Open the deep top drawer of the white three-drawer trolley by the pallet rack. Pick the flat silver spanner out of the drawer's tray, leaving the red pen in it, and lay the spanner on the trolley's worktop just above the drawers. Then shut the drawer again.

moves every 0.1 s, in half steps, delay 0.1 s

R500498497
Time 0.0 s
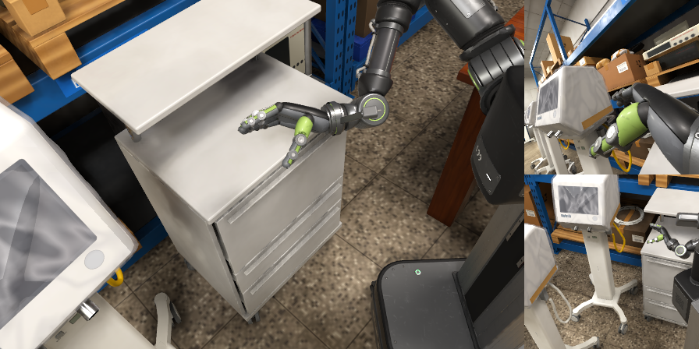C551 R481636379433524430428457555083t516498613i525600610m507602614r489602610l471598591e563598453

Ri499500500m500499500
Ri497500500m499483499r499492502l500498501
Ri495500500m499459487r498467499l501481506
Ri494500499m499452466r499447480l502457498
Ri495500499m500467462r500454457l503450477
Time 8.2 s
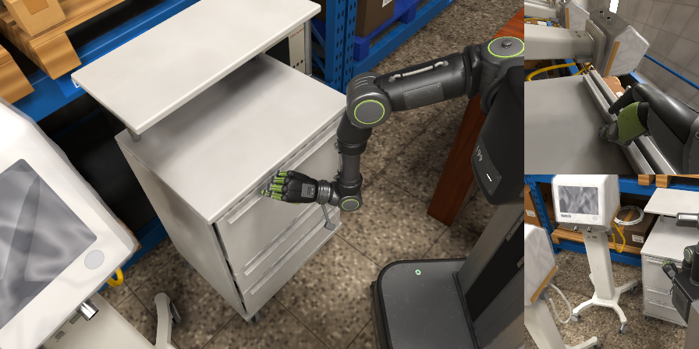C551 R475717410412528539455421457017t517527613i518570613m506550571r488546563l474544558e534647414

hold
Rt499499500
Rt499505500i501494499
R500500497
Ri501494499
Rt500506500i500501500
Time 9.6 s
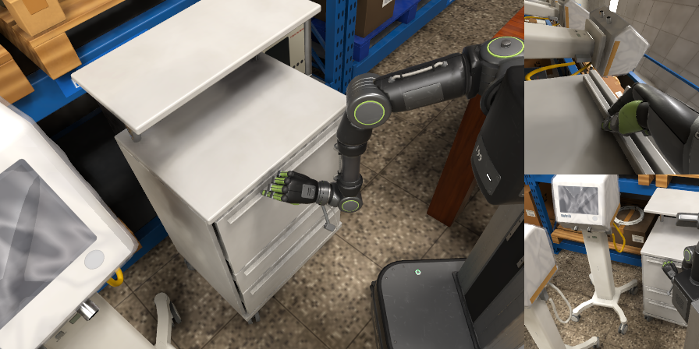C551 R475717410413528540456421458003t517538614i519564612m506550571r488546563l474544558e534648414

Rm500500497r500500498l501500498
Ri508464480m500500497r500500498l500500498
Rt505537476r500500498l500500498
Rt505536477m500500497r500500498l500500498
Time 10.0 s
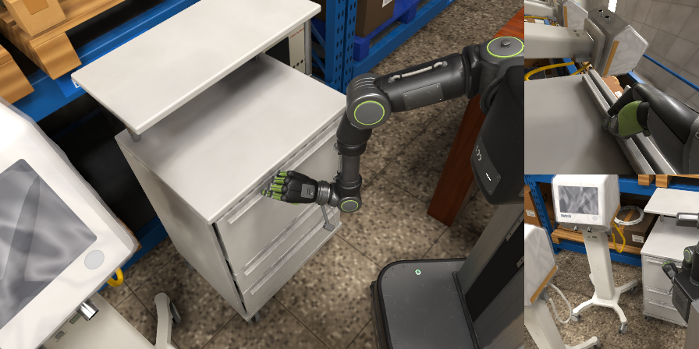C551 R475717410412527540456420458000t518540613i519562612m506550567r488546561l475544555e535648414

hold
Rm500500498r500500498l500500498
R505500494m500500498r500500498
R510500490
R512500486m500500498r500500498l500501499
R515500483
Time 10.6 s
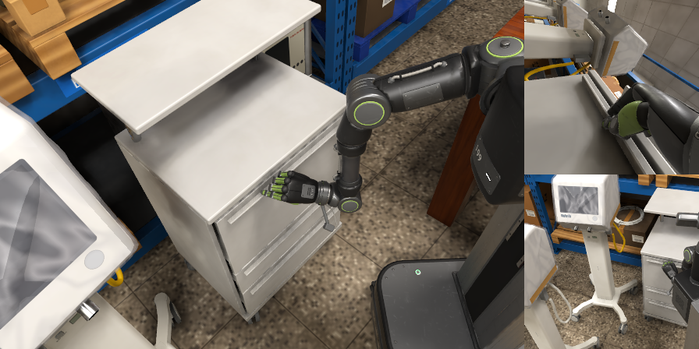C551 R475717410412527540457420458000t518540613i519562612m506550563r488546558l475544552e535648414

R520500480
R523500475
R530500467502498496500
R539500458
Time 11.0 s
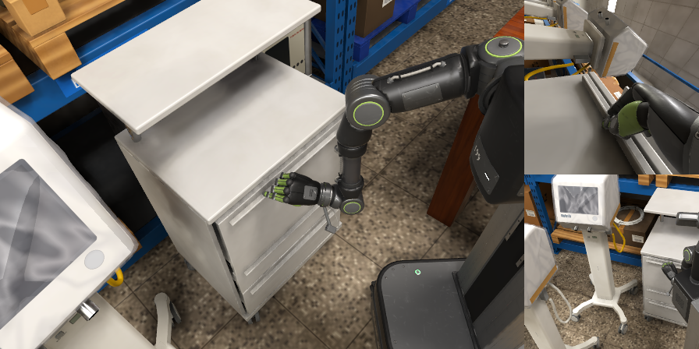C551 R477717407412527540457420458000t518539613i519562612m506550562r488546556l474545552e534648413

R550500447501498494500e499500488
R560500434501496494500e499500483
R567504429501496492500e505510516
R564504432502496493500e517532555
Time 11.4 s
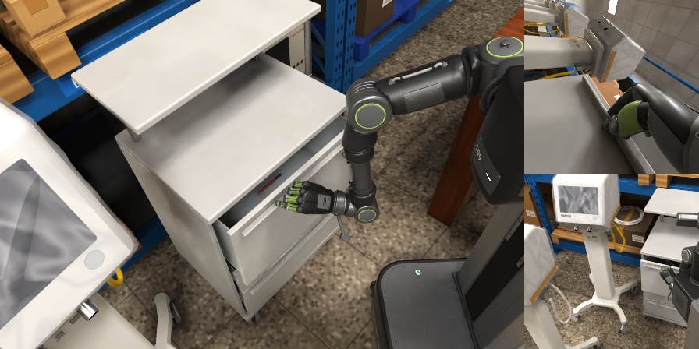C551 R485717399412528538456421458000t518539613i519562612m506550562r488546556l474545552e534648411

R562502436502496493500e528546574
R564502432502496493500e536554558
R572500423502496493500e539558538
R575500417502494493500e540562520
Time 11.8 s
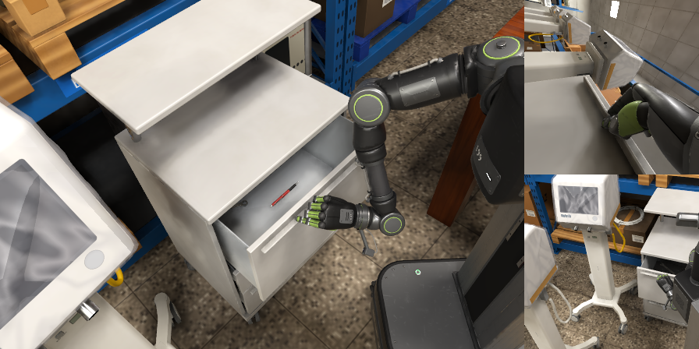C551 R497717386412531537455422457000t518540612i519563612m506550562r488546556l474545552e539656422

R577500419502494493500e541560504
R577500419e541558491
R573500422502496493500e541554481
R567500429502496493500e539546478
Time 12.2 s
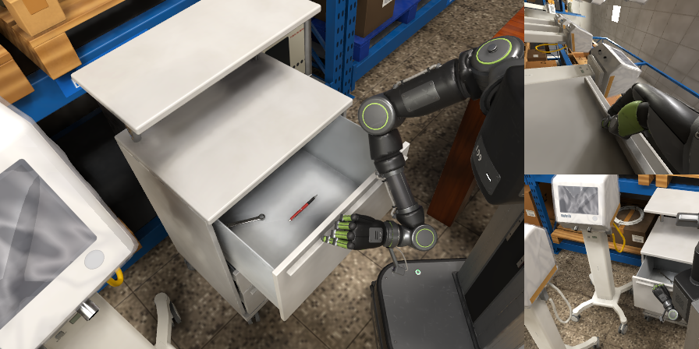C551 R512716371412533535454423455000t519540612i519562612m506550562r488546556l474545552e547668423

R558500438502496493500t503535478i508463479r500501499l500501499e537540479
R545500450501496494500e532534486
R533500465e527524492
R520502480e516512498
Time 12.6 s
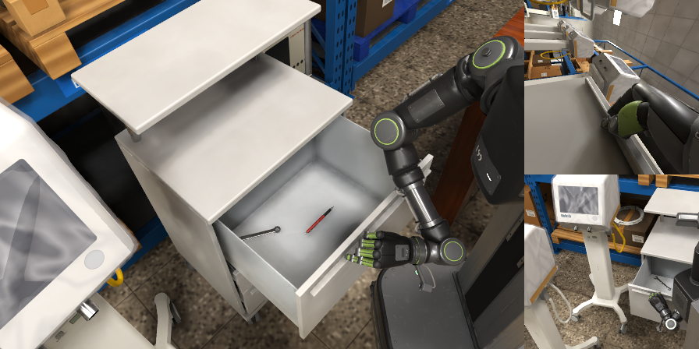C551 R523716359412535533453424455001t519540613i519562612m506550562r488547556l474546551e555677419

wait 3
Rt503533481i507467484r500501499
Rt500523488i504479492r500501500
Rt497504498i500501500m500500503r500500501l500500501
R500500497t496476503i498523500m500499506l500499502
